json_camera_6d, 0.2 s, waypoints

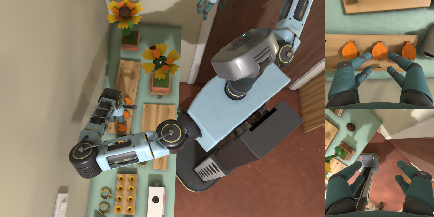R 198 -412 1104, -1 29 96, 79 -59 19, 74, tips 19 -45 131, 19 45 131, -19 45 131, -19 -45 131. L -206 21 1280, -1 30 95, -12 95 -30, 35, tips 19 26 131, 19 -25 131, -19 -25 131, -19 25 131. Base. Camera 1284, 0 -30 -95
{"right": {"position": [0.198, -0.412, 1.104], "rotation": [-0.616, -0.756, 0.220, 0.787, -0.588, 0.186], "gripper": 0.074, "thumb": [0.019, -0.045, 0.131], "index": [0.019, 0.045, 0.131], "middle": [-0.019, 0.045, 0.131], "ring": [-0.019, -0.045, 0.131]}, "left": {"position": [-0.206, 0.021, 1.280], "rotation": [0.993, 0.114, -0.021, -0.115, 0.946, -0.303], "gripper": 0.035, "thumb": [0.019, 0.026, 0.131], "index": [0.019, -0.025, 0.131], "middle": [-0.019, -0.025, 0.131], "ring": [-0.019, 0.025, 0.131]}, "base": [0.000, 0.000, 0.000]}

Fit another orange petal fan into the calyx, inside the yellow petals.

{"right": {"position": [0.199, -0.412, 1.104], "rotation": [-0.623, -0.749, 0.227, 0.783, -0.594, 0.187], "gripper": 0.075, "thumb": [0.019, -0.046, 0.131], "index": [0.019, 0.046, 0.131], "middle": [-0.019, 0.046, 0.131], "ring": [-0.019, -0.046, 0.131]}, "left": {"position": [-0.206, 0.024, 1.288], "rotation": [0.992, 0.122, -0.028, -0.125, 0.946, -0.299], "gripper": 0.036, "thumb": [0.019, 0.026, 0.131], "index": [0.019, -0.026, 0.131], "middle": [-0.019, -0.026, 0.131], "ring": [-0.019, 0.026, 0.131]}, "base": [0.000, 0.000, 0.000]}
